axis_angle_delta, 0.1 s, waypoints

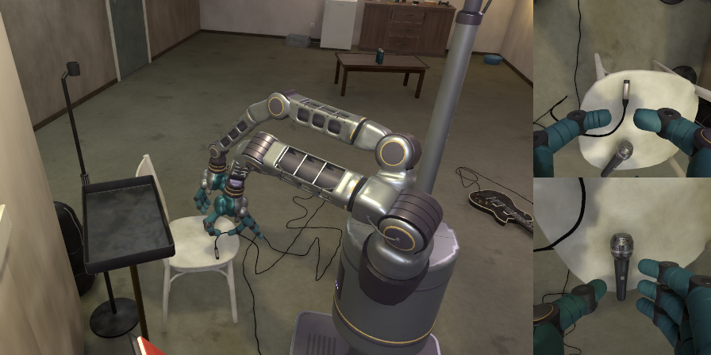R 811 -552 578, 12 -5 -99, 99 1 12, 50, tips 0 -40 232, 37 38 235, 0 38 235, -37 37 235. L 689 -328 595, 18 4 -98, 85 49 18, 31, tips 0 31 208, 37 -165 206, 0 -28 210, -37 -165 206. Camera 252 1095 1794, 15 -85 -51, -98 -20 4

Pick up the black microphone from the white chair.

right position: 0.0 0.0 0.0; rotation: 0.60 0.73 0.32 0.5; gripper: 5.1; thumb: 0.0 0.0 0.0; index: 0.0 0.0 0.0; middle: 0.0 0.0 0.0; ring: 0.0 0.0 0.0
left position: 1.7 -1.7 -5.1; rotation: -0.24 -0.56 -0.79 4.1; gripper: 3.2; thumb: 0.0 0.0 0.0; index: 0.0 0.1 0.0; middle: 0.0 -0.1 0.0; ring: 0.0 0.1 0.0
